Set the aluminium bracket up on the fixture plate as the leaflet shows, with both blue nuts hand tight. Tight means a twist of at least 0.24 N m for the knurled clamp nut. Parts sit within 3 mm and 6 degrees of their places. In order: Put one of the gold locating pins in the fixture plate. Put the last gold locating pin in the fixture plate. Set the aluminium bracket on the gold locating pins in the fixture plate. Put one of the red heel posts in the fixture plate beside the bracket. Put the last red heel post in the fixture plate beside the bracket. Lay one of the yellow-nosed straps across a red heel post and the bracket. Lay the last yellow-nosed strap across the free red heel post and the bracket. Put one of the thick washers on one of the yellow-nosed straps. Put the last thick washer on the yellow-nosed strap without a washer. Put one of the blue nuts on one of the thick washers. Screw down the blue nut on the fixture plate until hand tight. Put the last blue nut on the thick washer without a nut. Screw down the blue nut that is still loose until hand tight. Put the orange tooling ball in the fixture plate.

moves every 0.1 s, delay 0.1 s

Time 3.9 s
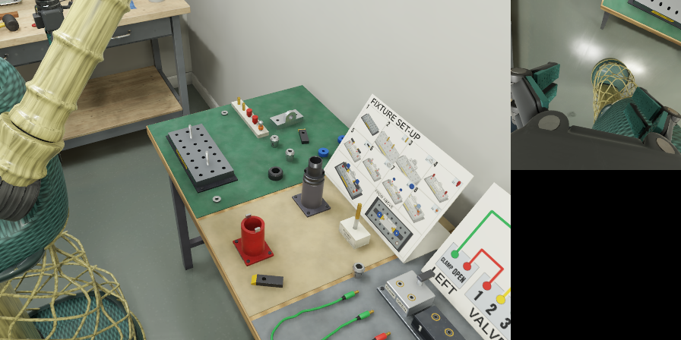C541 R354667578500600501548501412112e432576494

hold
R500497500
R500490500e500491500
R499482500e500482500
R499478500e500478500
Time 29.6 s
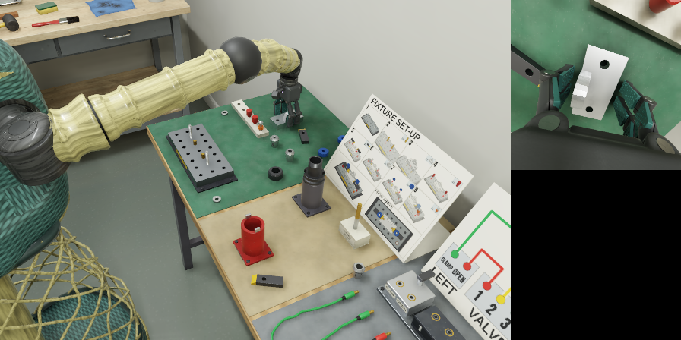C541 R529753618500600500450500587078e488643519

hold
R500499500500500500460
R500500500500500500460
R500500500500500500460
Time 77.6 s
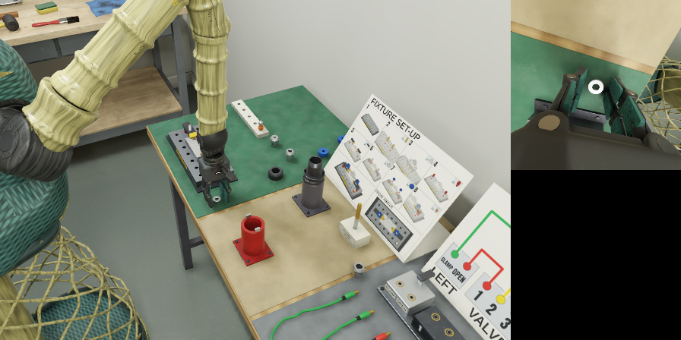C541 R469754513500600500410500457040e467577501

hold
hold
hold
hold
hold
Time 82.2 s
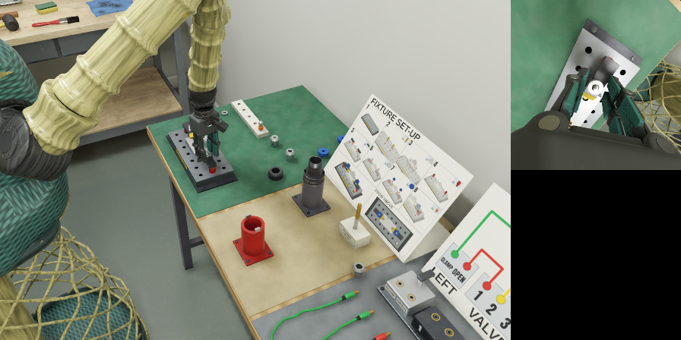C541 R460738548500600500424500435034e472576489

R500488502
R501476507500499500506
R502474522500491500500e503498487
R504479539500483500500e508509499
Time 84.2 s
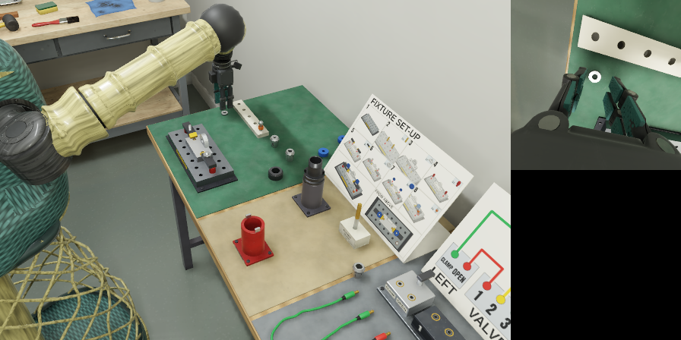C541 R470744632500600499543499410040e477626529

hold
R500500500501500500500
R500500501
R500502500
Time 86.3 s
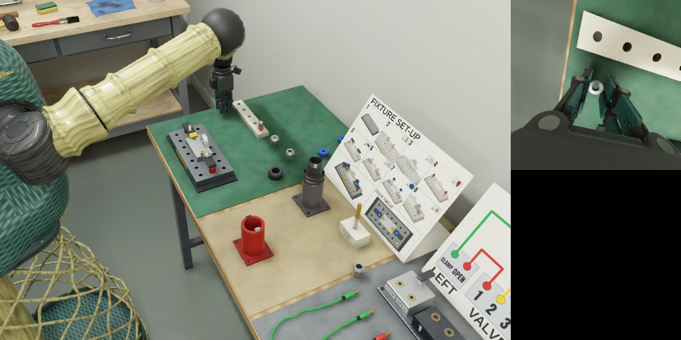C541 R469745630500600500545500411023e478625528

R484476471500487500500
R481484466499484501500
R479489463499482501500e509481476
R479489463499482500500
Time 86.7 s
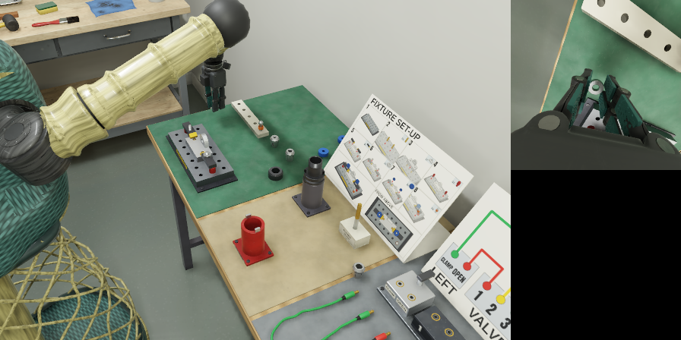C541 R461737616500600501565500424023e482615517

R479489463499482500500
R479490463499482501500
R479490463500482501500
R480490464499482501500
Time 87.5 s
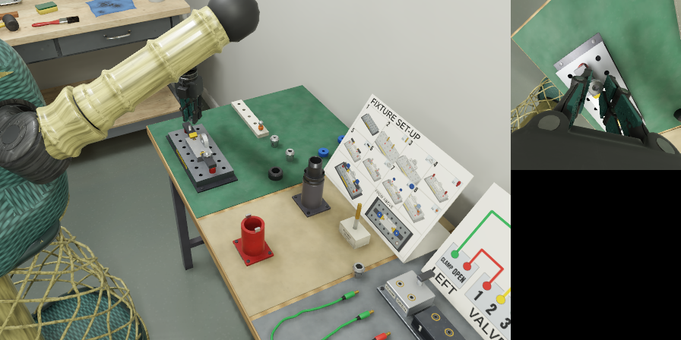C541 R444730586501600500593500464023e487603498

R496505494
hold
R499500500
hold
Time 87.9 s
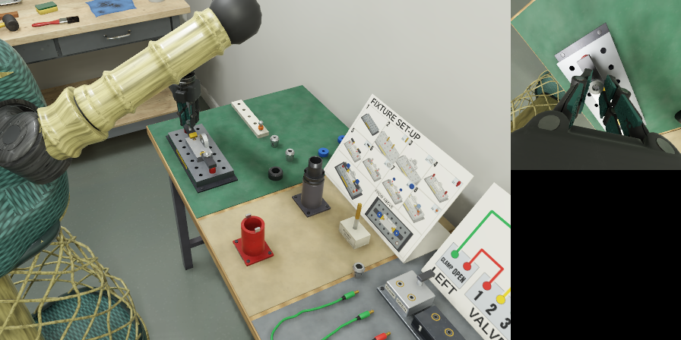C541 R443731584500600500594500466023e487604497

hold
hold
R500502499
R500504499
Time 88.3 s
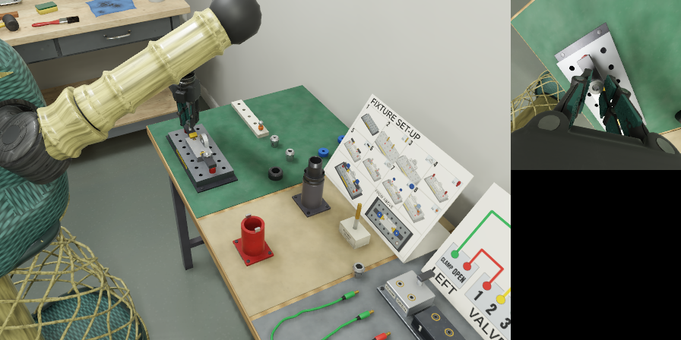C541 R443731584500600500594500466023e487604497

R500506499
R500508500
hold
R499502500
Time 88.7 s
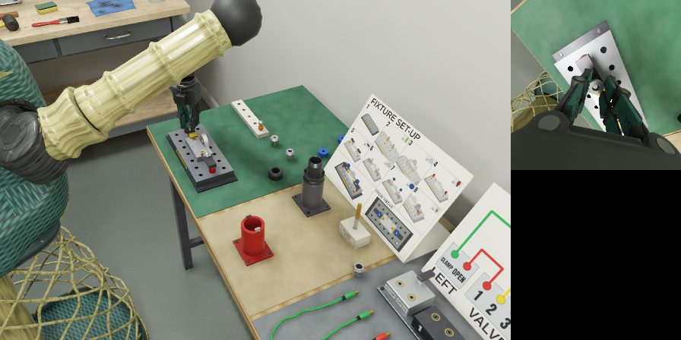C541 R443734584500600500594500466023e488606498

hold
hold
R500505500
R500509500
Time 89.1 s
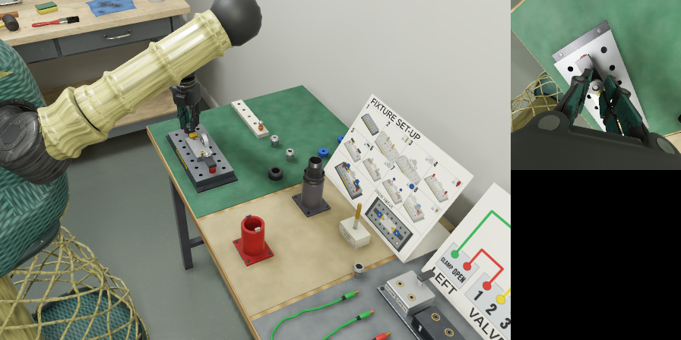C541 R443734584500600500594500466023e488606498

R499508500
R500505500500500500515
R500502500500500499511
hold
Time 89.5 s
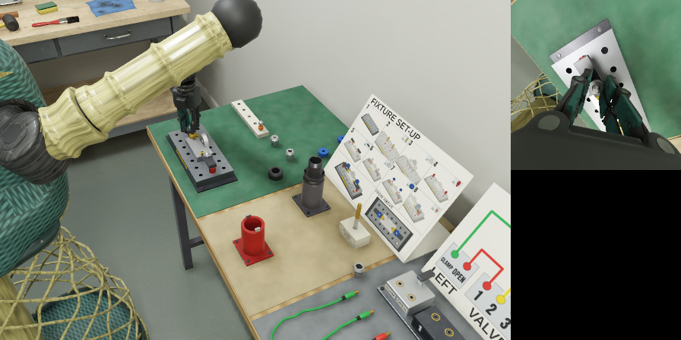C541 R443737584500600500594500466033e488607500

hold
hold
hold
R501489500
R505478500500500500518
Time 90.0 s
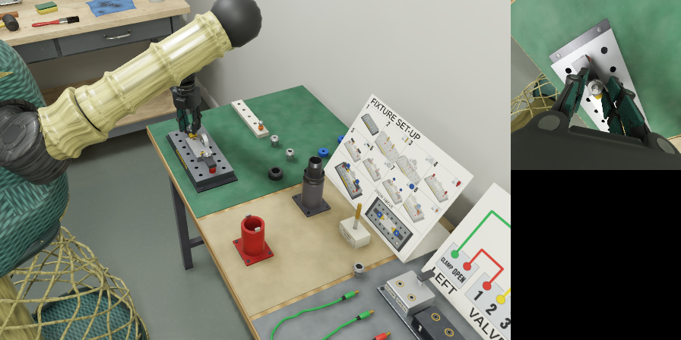C541 R443737584500600500594500466034e488607499

R519475498500503500500
R534480495500506500500
R546489494500509500500
R551499493500510500500e510504475
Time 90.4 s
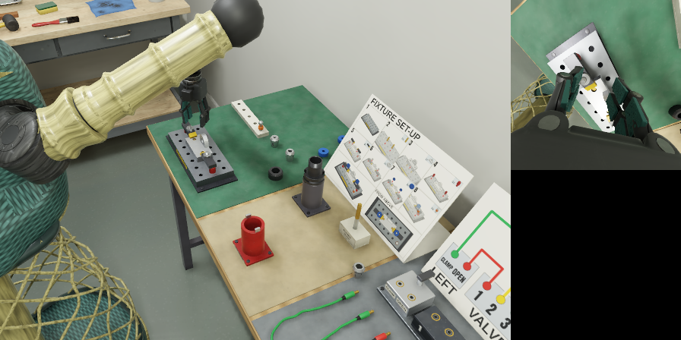C541 R454727582500600500592500461052e491604488

R551505493500510500500
R550506494500510500500
R550508493499510500500
R551508493500510499500
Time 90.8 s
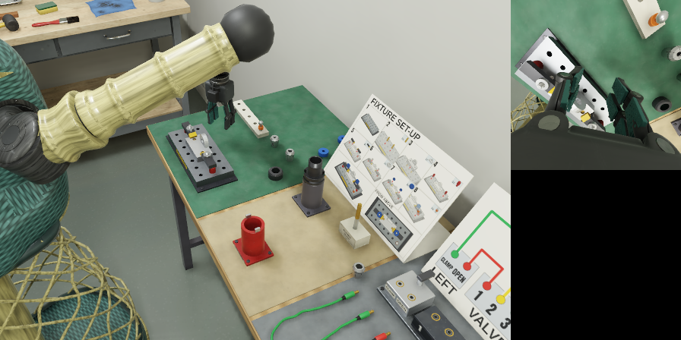C541 R476729579499600500585501447052e496609479

R551507494500510499500
R551507493500510499500
R551508493500511499500
R551508493500511499500e505510493
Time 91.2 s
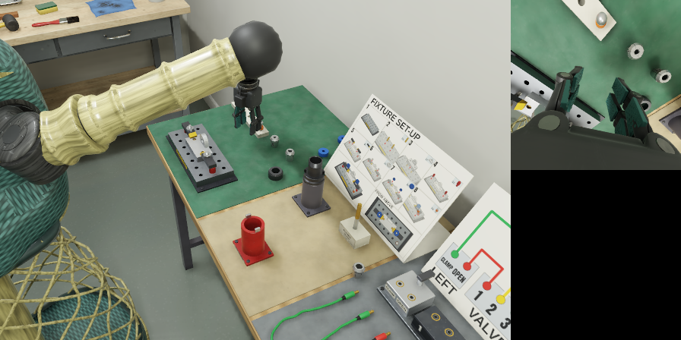C541 R499733576499600500576500434052e499615473

R550507494500510499500e504509495
R550507494500510499500e505512496
R550507493500510499500e505514497
R551507493500510499500e504513499
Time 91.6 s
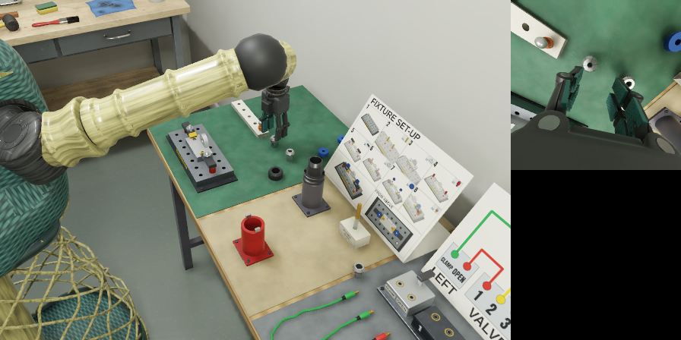C541 R521736573500600500564500423052e501620471

R550508494500510500500
R550507494500510499500
R548507494500510499500
R545506494500509499500
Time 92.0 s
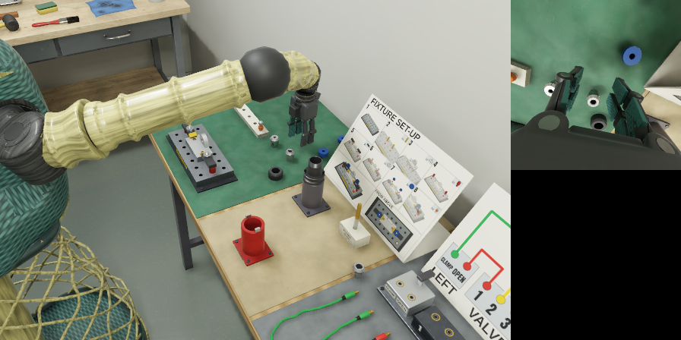C541 R544740570499600500552500414052e503628472

R536505496500507499500
R525503497501505499500
R512501499
R503500500500501499500
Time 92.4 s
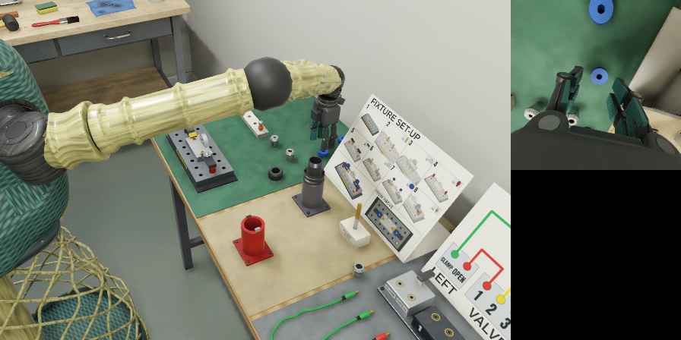C541 R557742568499600500544500410052e504633474

R499499501
hold
hold
hold
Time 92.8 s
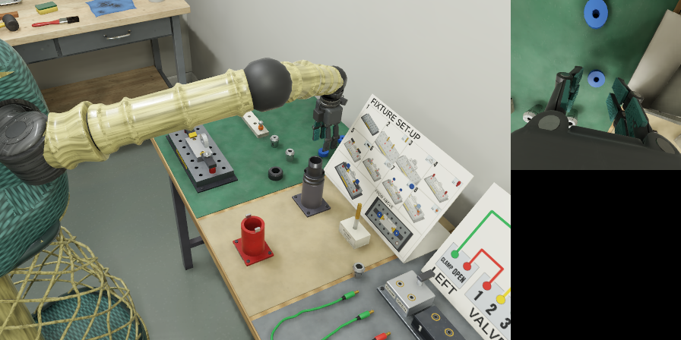C541 R558742568500600500543500410052e504633474

R499499500
R498499501
hold
R499499500
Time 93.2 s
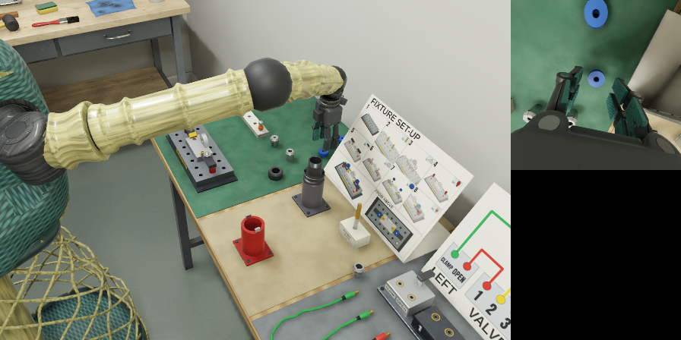C541 R558742568500600500543500410052e504633474

hold
hold
R500507500
R500515500
R500519500
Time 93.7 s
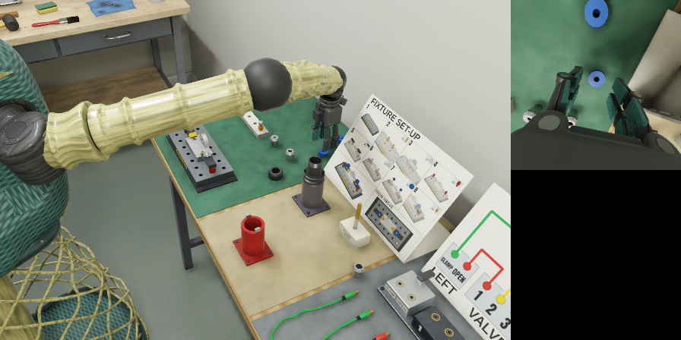C541 R558744568500600500543500410052e504635475

R500518500
R499516500
R499512500e500505504
R499507500e499500504
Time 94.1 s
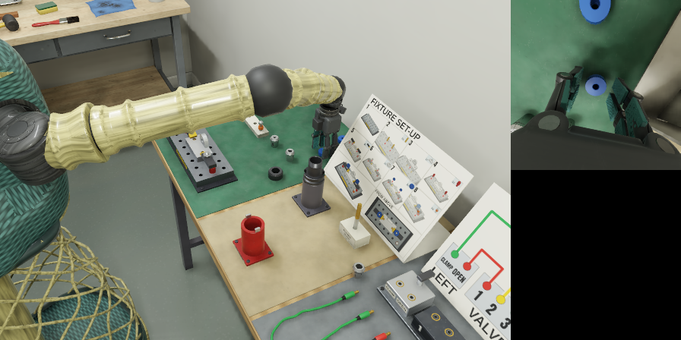C541 R558752568500600500543500410052e505638477

Re500500503
hold
R500499500500500500460
R500499500500500500460
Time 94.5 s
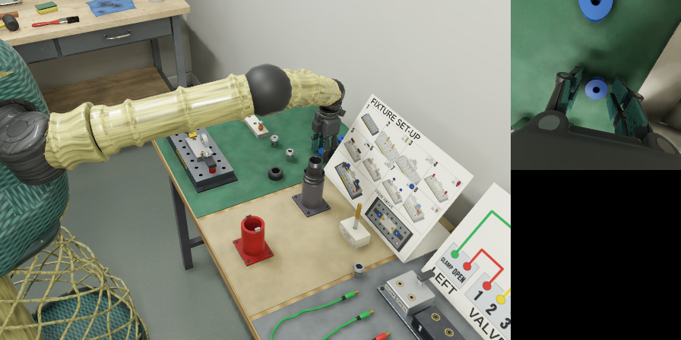C541 R558753568500600500543500410052e504638477

R499499500500500500460
R499499500500500499464
hold
R500499500500500500500
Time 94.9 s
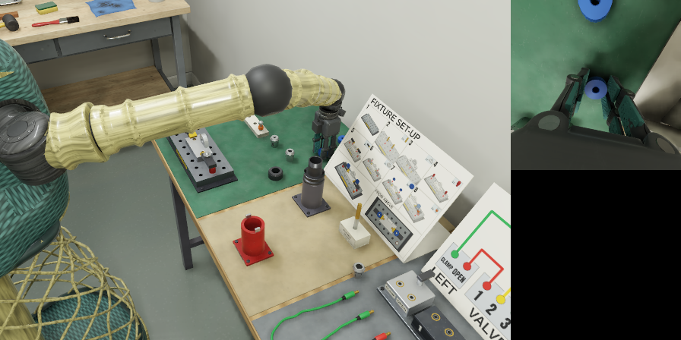C541 R558753568500600500543500410033e504638477

hold
hold
hold
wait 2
R498488500
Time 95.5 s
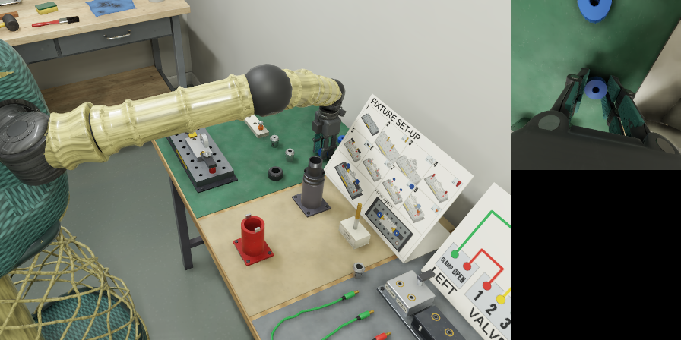C541 R559753568500600500543500410033e504638477

R495476500
R484468497500498500500
R470469494500496500500
R458477492500494500500
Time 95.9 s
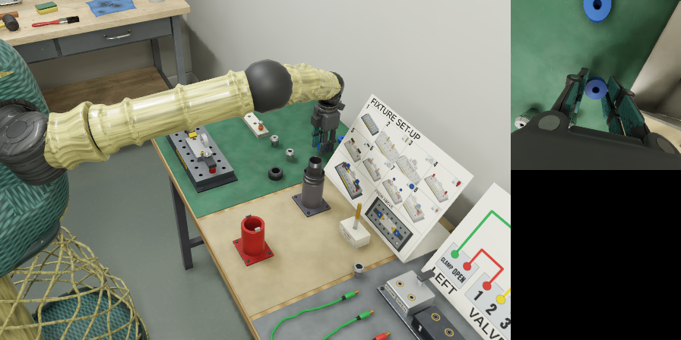C541 R554743567501600500545500410033e504629471

R451486490499493501500
R449491490499492501500
R450491490500492501500e496481483
R448491490500492501500
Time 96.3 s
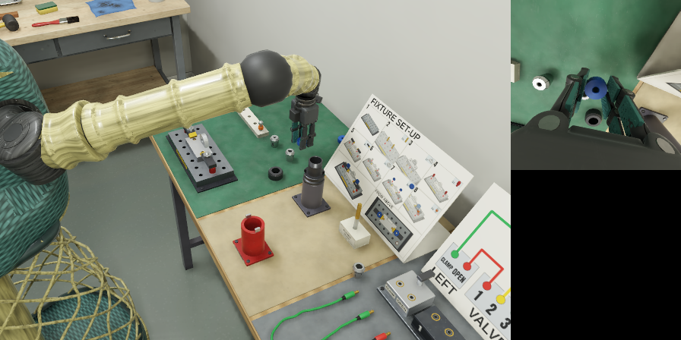C541 R536738563501600500553500415033e503622463

R448491489499492501500
R449491490499492501500
R449492490499492501500
R450493489500492501500
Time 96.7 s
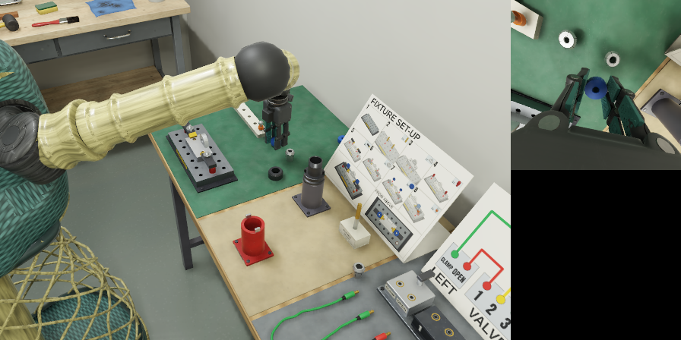C541 R511734558501600500564500423033e501613456

R449493489500492501500
R449492490499492501500
R448492490499492500500e494485500
R448492490500492501500e494485501
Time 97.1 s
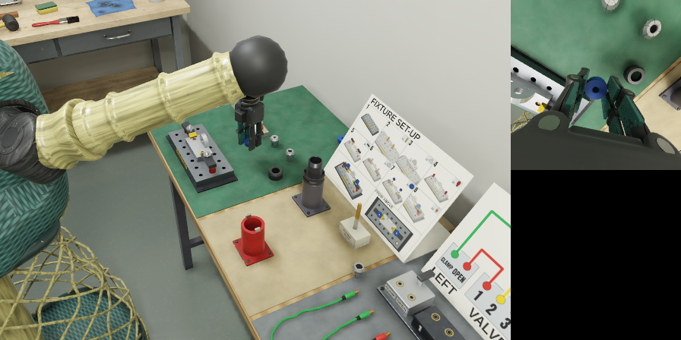C541 R489731554501600500573500431033e498608453

R449493490500492501500e495487502
R451494490499493501500e495490505
R454497491499493501500
R466502494500495501500
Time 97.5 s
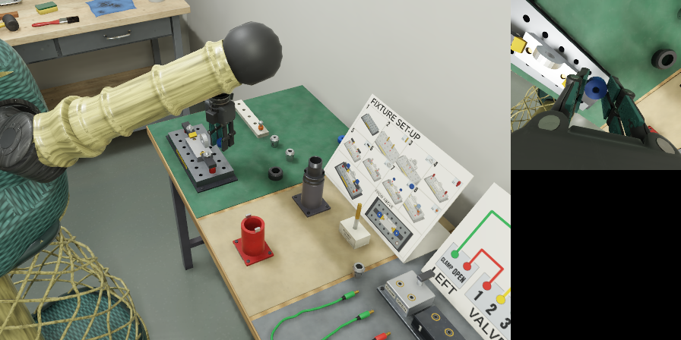C541 R468728549500600500580500440033e496603455

R479506496500497500500
R490506498
hold
hold
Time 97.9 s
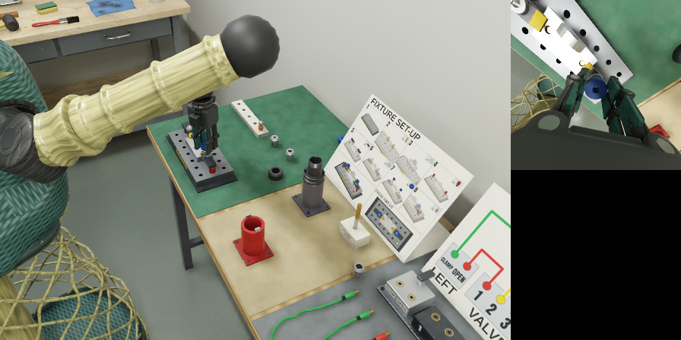C541 R460730548500600500582500443033e496602458

hold
R500501500
R500504500
R500507500
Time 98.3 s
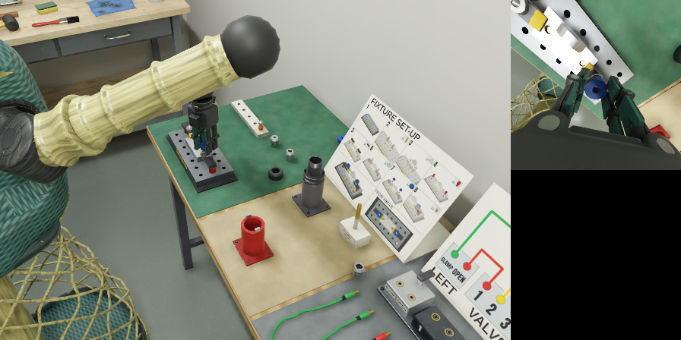C541 R460731548500600500582500443033e496603458

R500508500
R500505500
hold
hold
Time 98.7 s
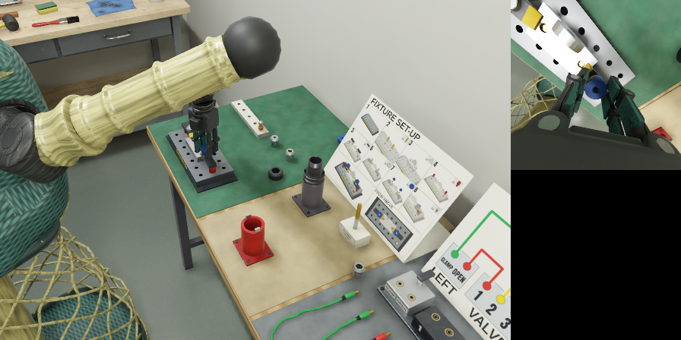C541 R460733548500600500582499443033e496604459

R500502500500522500500e490480513
R500502500500544500500e486474518
R499501500500552499500
R500501500500553499500
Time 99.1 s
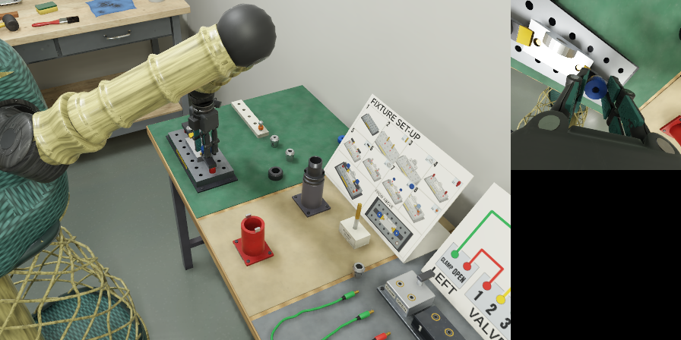C541 R460733548500600500552500415033e492596464

R500501500500553500500
R500501500500554500500e490486512
R500501500500553500500
R500501500499553499500
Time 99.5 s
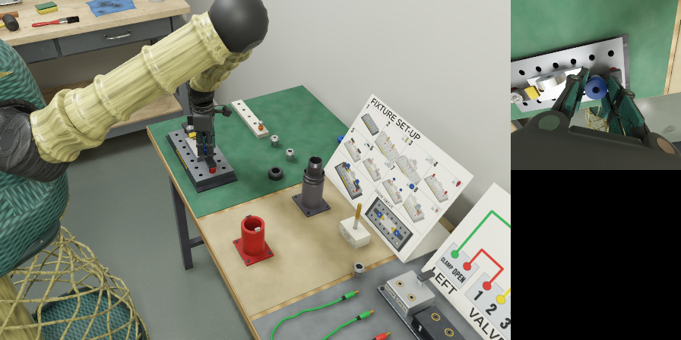C541 R460733548500600500475500403033e489591468

R500501500499553499500
R500501500500553499500
R500501500500551499500e484483517
R500501500500547499500
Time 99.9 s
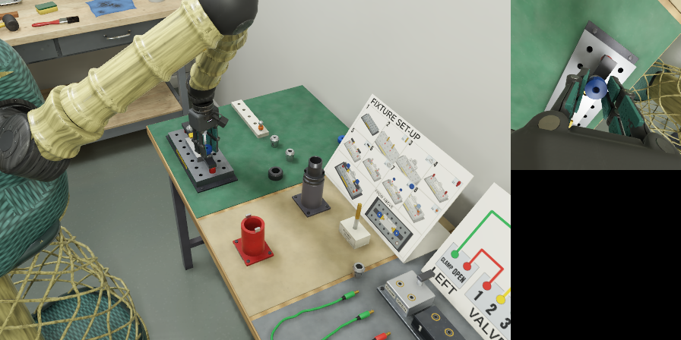C541 R460733548500600500413500450033e483584474

R500501500500546499500e488488514
R500501500499549499500
R500501500499553499500
R500501500499555499500
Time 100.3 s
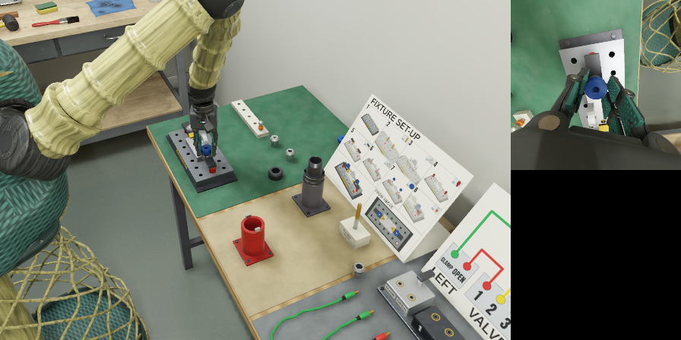C541 R460733548499600500401499510033e479580478

R500501500500556499500e470478529
R499501500499555499500
R499501500499555499500
R499501500499555499500
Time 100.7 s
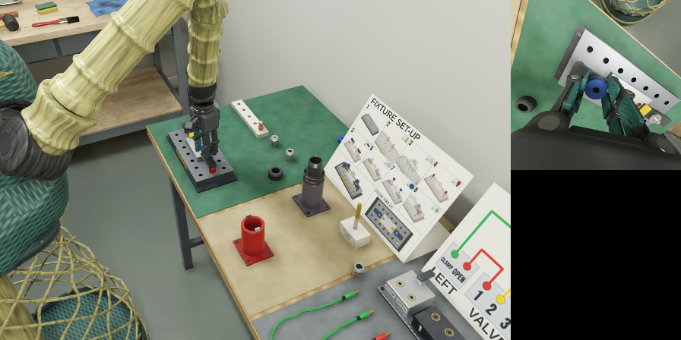C541 R460733548499600501450499586033e465570491

R500500500499555499500e464484535
R500500500499555499500
R500500500499552499500
R500500500499532499500
